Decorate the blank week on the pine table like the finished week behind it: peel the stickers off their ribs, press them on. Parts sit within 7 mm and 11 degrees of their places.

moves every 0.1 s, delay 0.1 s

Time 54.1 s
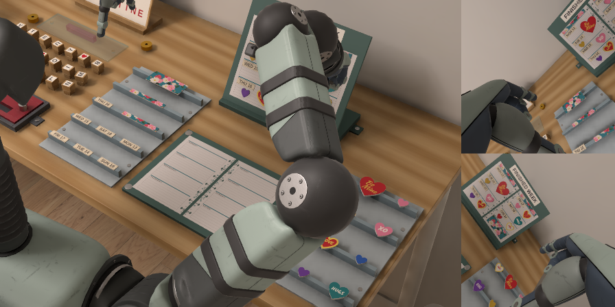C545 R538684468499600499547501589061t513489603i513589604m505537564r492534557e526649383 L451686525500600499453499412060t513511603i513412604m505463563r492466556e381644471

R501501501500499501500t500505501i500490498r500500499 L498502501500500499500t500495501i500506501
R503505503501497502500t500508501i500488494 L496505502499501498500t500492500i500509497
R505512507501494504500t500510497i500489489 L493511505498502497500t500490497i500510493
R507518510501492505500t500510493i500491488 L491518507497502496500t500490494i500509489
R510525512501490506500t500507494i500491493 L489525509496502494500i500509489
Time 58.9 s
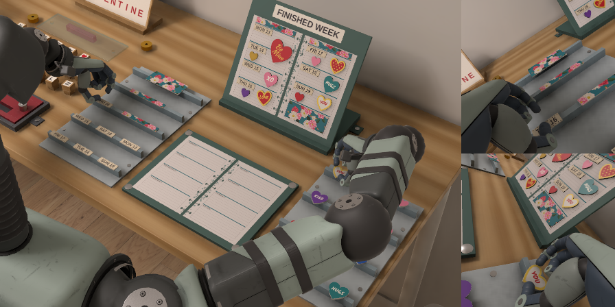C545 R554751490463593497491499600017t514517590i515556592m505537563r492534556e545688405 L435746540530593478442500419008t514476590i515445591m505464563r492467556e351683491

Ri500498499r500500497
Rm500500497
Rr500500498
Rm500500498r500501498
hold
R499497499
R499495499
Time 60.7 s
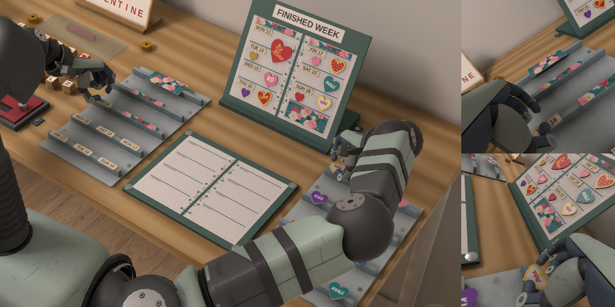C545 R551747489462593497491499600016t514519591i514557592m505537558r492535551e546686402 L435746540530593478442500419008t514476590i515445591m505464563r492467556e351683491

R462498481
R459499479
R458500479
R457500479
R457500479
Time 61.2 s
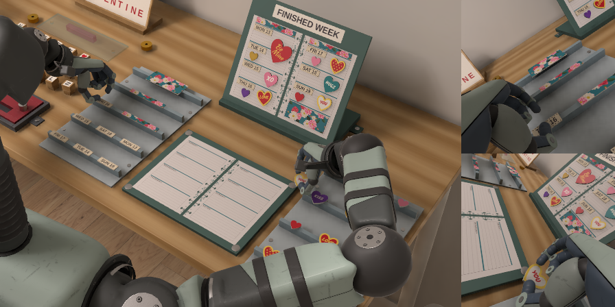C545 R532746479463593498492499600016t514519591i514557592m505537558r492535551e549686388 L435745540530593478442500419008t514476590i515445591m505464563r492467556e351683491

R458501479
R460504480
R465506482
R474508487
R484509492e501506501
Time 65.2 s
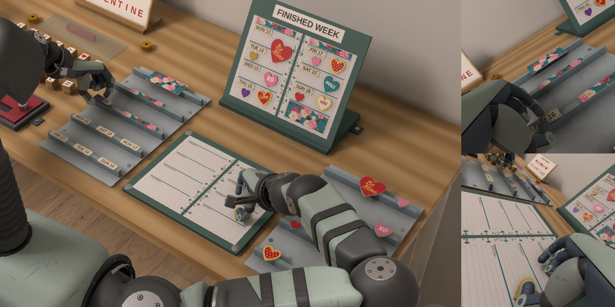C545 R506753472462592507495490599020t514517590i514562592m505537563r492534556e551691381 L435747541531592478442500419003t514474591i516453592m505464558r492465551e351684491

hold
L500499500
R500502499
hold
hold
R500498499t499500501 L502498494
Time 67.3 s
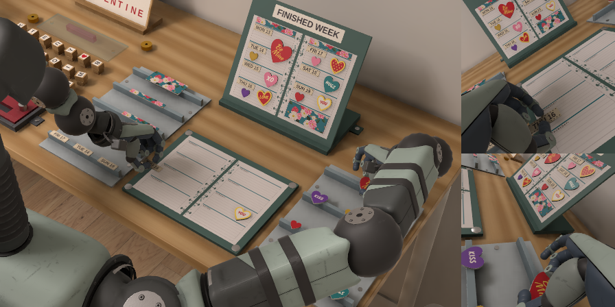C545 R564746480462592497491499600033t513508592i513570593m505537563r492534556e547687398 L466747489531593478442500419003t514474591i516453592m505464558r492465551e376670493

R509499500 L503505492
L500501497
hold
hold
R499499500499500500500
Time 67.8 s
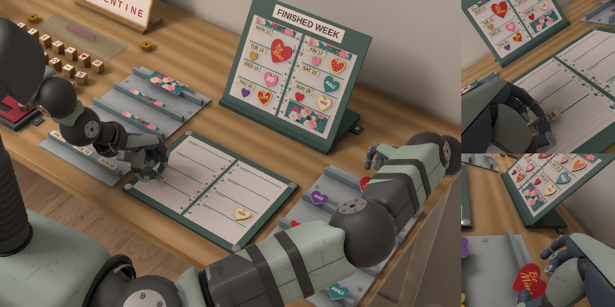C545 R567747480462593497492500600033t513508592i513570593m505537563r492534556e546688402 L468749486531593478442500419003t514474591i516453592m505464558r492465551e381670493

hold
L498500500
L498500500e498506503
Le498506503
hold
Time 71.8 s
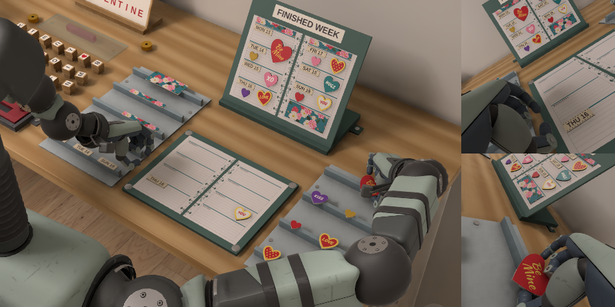C545 R569753482478596515496484599033t513508592i513570593m505537563r492534556e550692390 L459745494536592486446508416008t514476591i515446592m505464562r492466555e370671493

R499500496 L468500514498501501500
R499498495 L468500515499501501500
R499495496 L469500515499501501500e462522490
R499491497t500499501 L469500515498501501500e465521488
R499488499 L469500514498501501500e469519486
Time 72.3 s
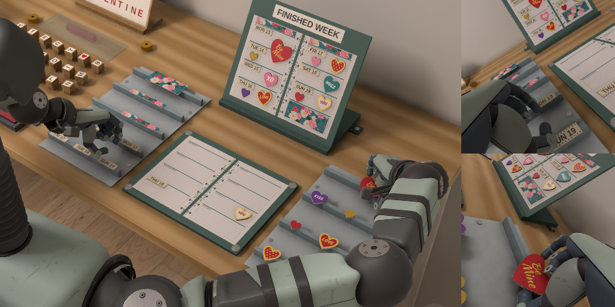C545 R569752480479596515496483599033t513508592i513570593m505537563r492534556e550692388 L443745502534592482444505417008t514476591i515446592m505464562r492466555e348680488

R499487499499499501500 L469499514499501501500
R499488500497499503500 L469500514499501501500
R498491500494498505500 L469500515498501501500
R497494500492498507500t500501499 L469500515498501501500
R497496501492498508500 L471500513499501502500
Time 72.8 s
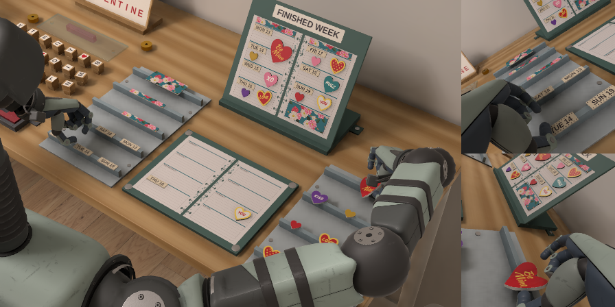C545 R568747480473596509495489599034t513507593i513570593m505537563r492534556e549689391 L426745510533592479442502418008t514476591i515446592m505464562r492466555e332690479

R497498500492497507500 L475500511499501501500
R498500500493498506500 L482500508
R498501500495499504500 L488500505
L494499502500500501500
hold
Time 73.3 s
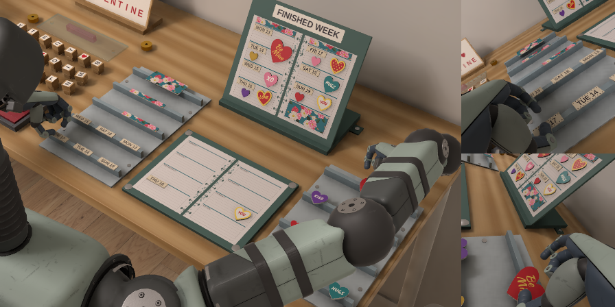C545 R567747481463593497492501600033t513508592i513570593m505537563r492534556e546688402 L416746515532592477442500419008t514476591i515446592m505464562r492466555e326697474

hold
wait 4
L500499499
hold
hold
R499499503503501500500t500503499i500497499
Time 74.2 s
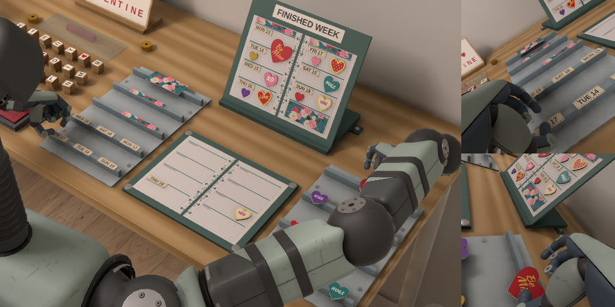C545 R567747480463593497492500600033t513508592i513570593m505537563r492534556e546688403 L416746515531592477442500419008t514476591i515446592m505464562r492466555e326696474

R498499506507502501500t501505499i501495499
R498500507508503501500
R499500506506503500500t501504499i501497499
R499502504504502500500i500498499m500500499r500500499
R499505502t500502499i500498499m500500497r500500498
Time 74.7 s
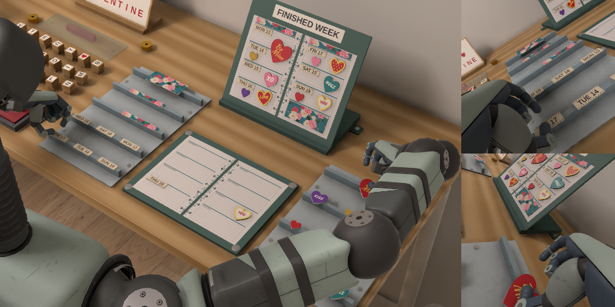C545 R567747484462592507496491600026t513513591i513566592m505537563r492534556e548690399 L416746515531592477442500419008t514476591i515446592m505464562r492466555e326696474

R500506500t499500500i499500500m500499500r500499500
R500504500t499500500i500498500m500499500r500500499
R499503499t500499501i500500501m500500502r500500501
R499502499t501500500
R500501500
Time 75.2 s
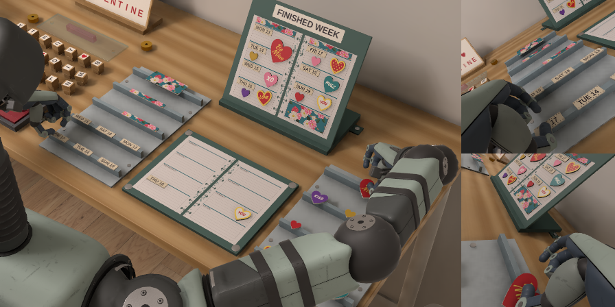C545 R567749485462592508497490599023t513515590i513564591m505536562r492534554e548692399 L416746515531592477442500419008t514476591i515446592m505464562r492466555e326696474

R501501501
R501500501
R501500501
R501500501t499500501
R501499501
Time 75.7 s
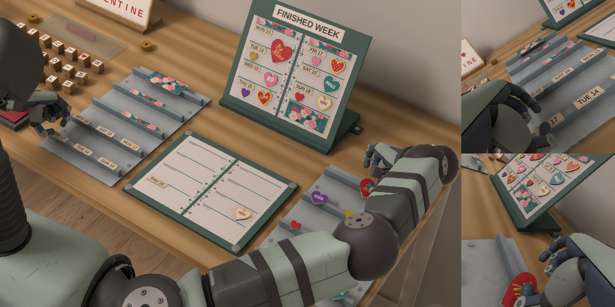C545 R567750485462592508497490599023t514515590i513564592m505537563r492534555e548693400 L416746515531592477442500419008t514476591i515446592m505464562r492466555e326696474

R500498500
R499497500
R499495499t499500500
R499493497500500500500t499498500i500502500
R499493493497500500500t498495500i499505500
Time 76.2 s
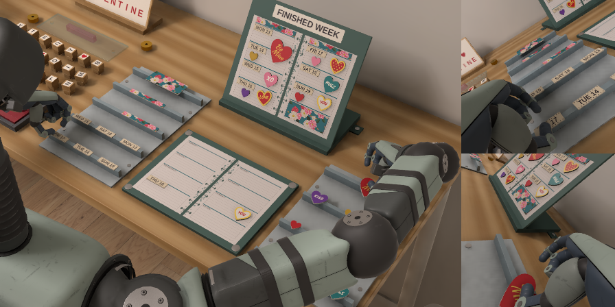C545 R568749486462592508497490599023t513514591i513564592m505537563r492534555e547692401 L416746515531592477442500419008t514476591i515446592m505464562r492466555e326696474

R499494489495501500500t499494501i499506501
R499496487493501500500
R499498486493501500500t501498501
R499499491496501499500
hold
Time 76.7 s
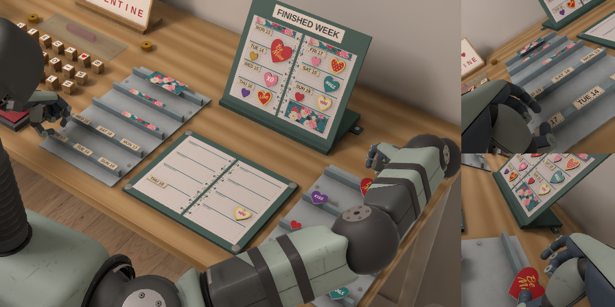C545 R567746481462593500498499600032t512509592i512570593m505537563r492534555e547688400 L416746515531592477442500419008t514476591i515446592m505464562r492466555e326696474

hold
hold
hold
R499499499500502499500t500501499i500499499
R499499498500504498500t501505499i501495499
R500499498500508497500t501508499i501492499
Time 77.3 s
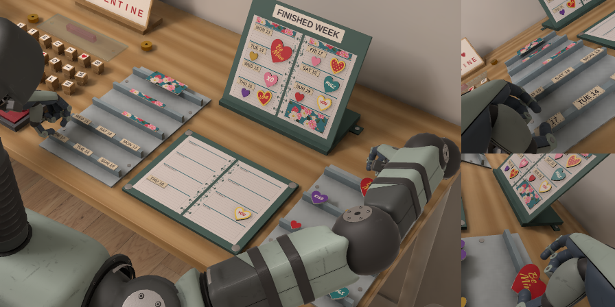C545 R567747480464593500499500600032t513509592i512570593m505537563r492534555e547687398 L416746515531592477442500419008t514476591i515446592m505464562r492466555e326696474

R500499498499511495500t501510499i501490500
R499499498499514494500t500504499i501495500
R499499498500515493500i501495500e504503482
R500500497500516493500
R500501497500516493500t500501500
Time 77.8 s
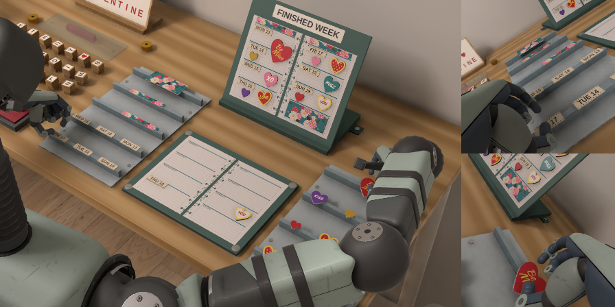C545 R568747479473596506520500598019t514517590i514560592m505537563r492534555e549687390 L416746515531592477442500419008t514476591i515446592m505464562r492466555e326696474

R499501498500515493500t501503500
R499501498500515493500t501500500i500499500
R500501498500516493500t500501500i500497499m500500498r500500499
R499501498499515493500t500502500i499500500m500500499r500500501
R499501498500514494500i500499499r500500499
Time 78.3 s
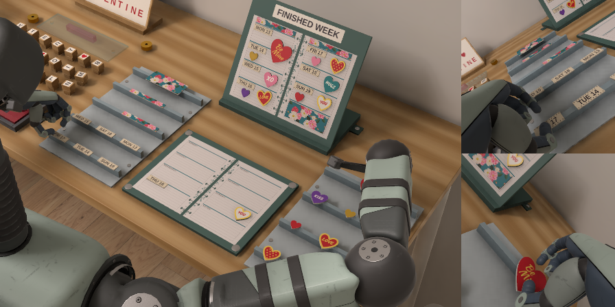C545 R568748479488599511547496588016t514518590i514557592m505537562r492534555e549687385 L416746515531592477442500419008t514476591i515446592m505464562r492466555e326696474

R499501498500513494500i500502500m500500501r500500501
R500501498500510496500i500501500
R500501499500506497500
R499504499
R499507499
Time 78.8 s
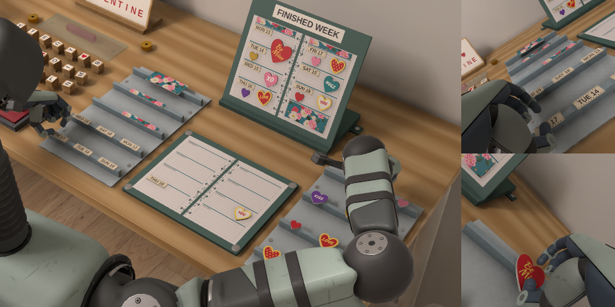C545 R568748478499599513563491577014t514521590i514558591m505537562r492534556e549685386 L416746515531592477442500419008t514476591i515446592m505464562r492466555e326696474

R500508499
R500507499
R500505499
R499504499
R500503499
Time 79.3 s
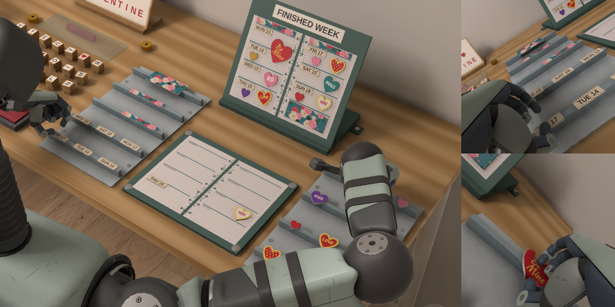C545 R568752478499599512564491577014t514521590i514558591m505537562r492534556e549686387 L416746515531592477442500419008t514476591i515446592m505464562r492466555e326696474

R500502500
hold
hold
Rt500502500i500499500
Rt500505500i500495500
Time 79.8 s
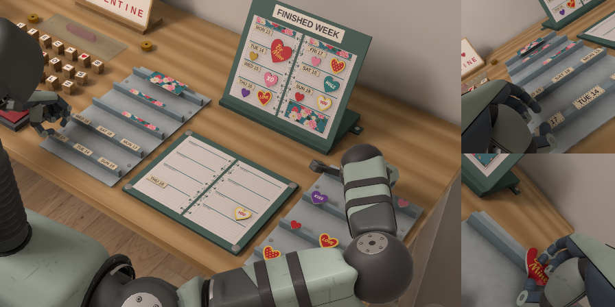C545 R568753478499599512564491577014t514521590i514558591m505537562r492534556e549687387 L416746515531592477442500419008t514476591i515446592m505464562r492466555e326696474

hold
Ri500501500
R499499499t501500500i500500499
Rt500499499i500497499m500500499r500500499
Rm500500497r500500497
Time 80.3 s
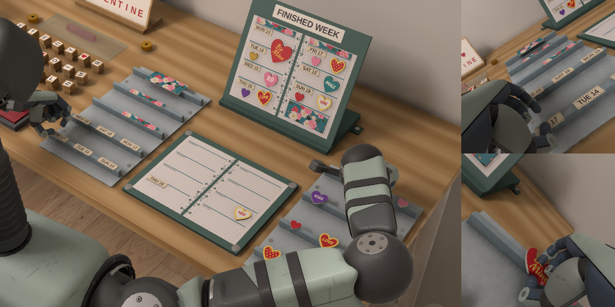C545 R568753478499599512564491577009t514525591i514556591m505537562r492534556e549687387 L416746515531592477442500419008t514476591i515446592m505464562r492466555e326696474

Rt500500499
Rt500501500m500500497
Rt500502500m500500498r500500498
Ri500497500m500500498
Rr500501498
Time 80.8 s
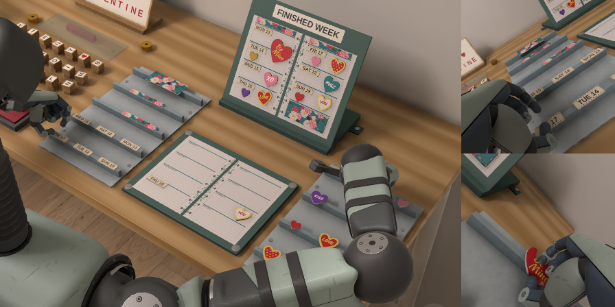C545 R568753478499599512564491577009t514524590i515554591m505537559r492534553e549687387 L416746515531592477442500419008t514476591i515446592m505464562r492466555e326696474

R499497499
R499495499t500502500
R499493499i500497498
R500491498
R500491499
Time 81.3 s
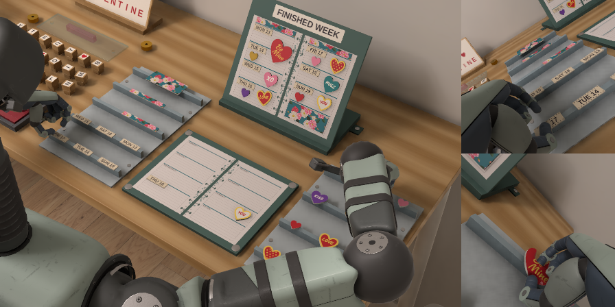C545 R568752478499599512564491577007t514525590i515553592m505537557r492535551e549686387 L416746515531592477442500419008t514476591i515446592m505464562r492466555e326696474

R500494499
Rt500502499i500498500
hold
hold
R499499499
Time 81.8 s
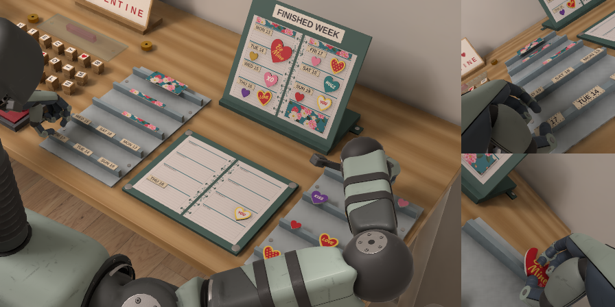C545 R568749478499599512564491577005t514526590i515551591m505537557r492535551e549685386 L416746515531592477442500419008t514476591i515446592m505464562r492466555e326696474

Ri500498499
R496497500499501500500
R490494501499501499500
R480491504498501498500t500502500i500498500
R468491507497503497500
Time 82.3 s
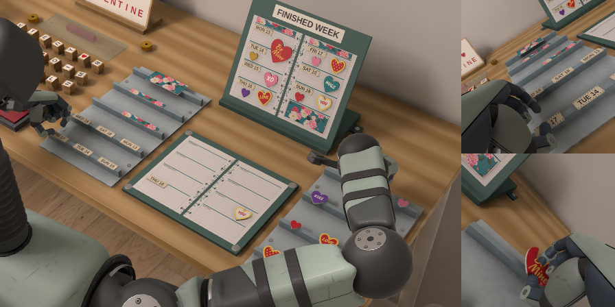C545 R567748479500599511564491576005t514526590i515551591m505537557r492535551e548684388 L416746515531592477442500419008t514476591i515446592m505464562r492466555e326696474

R457494509495504496500
R451497510494504496500e484484539
R449498511494504496500m500500501r500500501e479486545
R448500511494504496500e470480548
R447500512495504495500i500499500m500500502r500500502e457472551
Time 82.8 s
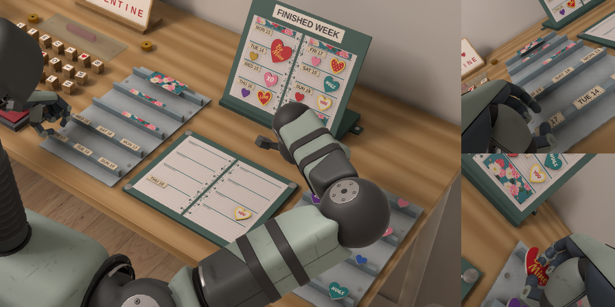C545 R545746483507600503568493573005t514526590i515550592m505537557r492535551e541676404 L416746515531592477442500419008t514476591i515446592m505464562r492466555e326696474

R448499511495504495500t500501500e446469549
R448499510494505496500e438471545
R448500510494505496500m500500501r500499501e433477540
R449500511495504496500m500500501e430485535
R449500511495504496500e435496530
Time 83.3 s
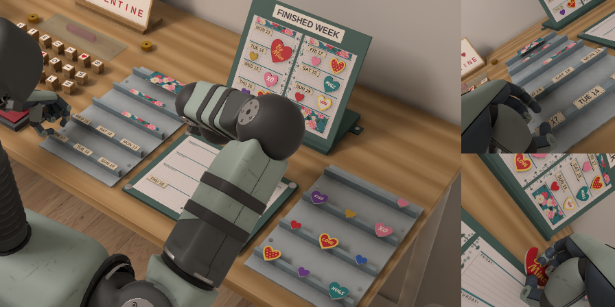C545 R517746489515598492573495568005t514526591i515551592m506537559r492534553e512661428 L416746515531592477442500419008t514476591i515446592m505464562r492466555e326696474

R451501511494504496500m500500501r500500501e443507526
R454503510495504496500e450514523
R463505507496503497500e460515517
R475505504497502498500e473513512
R486504501t500501499 L501499498
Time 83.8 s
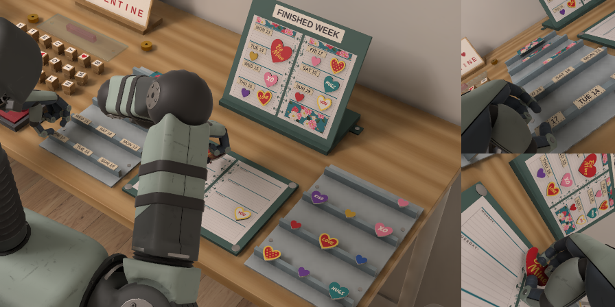C545 R493747495522596481578495563005t514526591i515551592m506536560r492534554e484663440 L416746515531592477442500419008t514476591i515446592m505464562r492466555e326696474

R495502500
hold
hold
hold
hold
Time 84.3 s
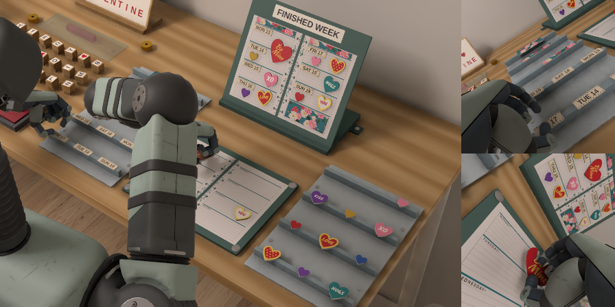C545 R489748495522595480578495562005t514526590i515551592m506536561r492534554e480666441 L416746515531592477442500419008t514476591i515446592m505464562r492466555e326696474

hold
R502499498
hold
hold
hold
R503500499504500503500e505496497
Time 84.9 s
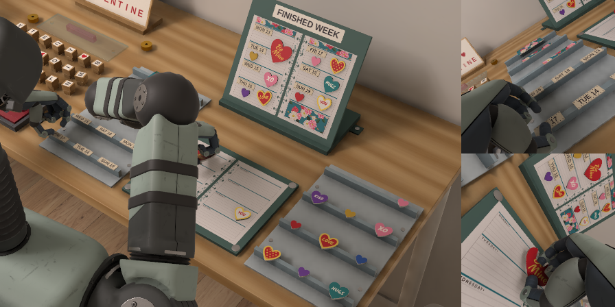C545 R490748495522595480578495563005t514526590i515551592m506536561r492534554e480665441 L416746515531592477442500419008t514476591i515446592m505464562r492466555e326696474

R504501499509501507500e512490492
R504501499512501509500e520489490
R502501498513500510500
R501501498513500510500
R500501499512500509500
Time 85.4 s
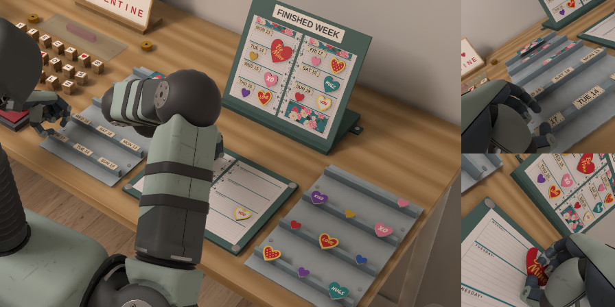C545 R490749496508600497579495561005t514526590i515551592m506536561r492534554e488661437 L416746515531592477442500419008t514476591i515446592m505464562r492466555e326696474

R500500499507500506500
hold
hold
R500502499500501499500 L500504499
R500504499500502499500 L501509499
